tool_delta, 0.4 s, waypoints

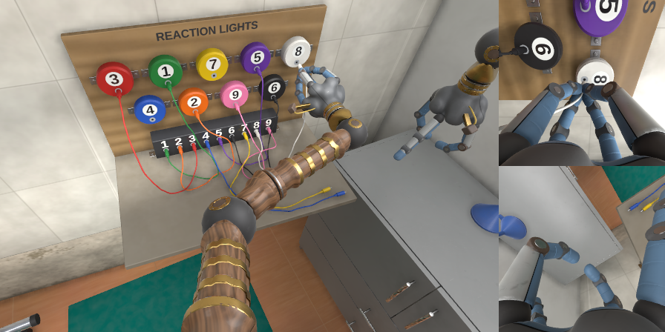R 538 588 599, 0 100 0, -50 0 87, 19, tips 0 -19 163, 144 0 159, 0 19 163, -146 0 158. L 198 544 844, -33 0 95, -67 -71 -23, 1, tips 0 12 179, 11 1 179, 0 -10 180, -10 1 179. Base. Camera 821, 3 77 64, 100 -4 0

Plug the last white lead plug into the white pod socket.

R500500500500500500499t500501500i502500499m499500499r500500500 L500499501500500500499t500492496i487500492m500514492r513500493
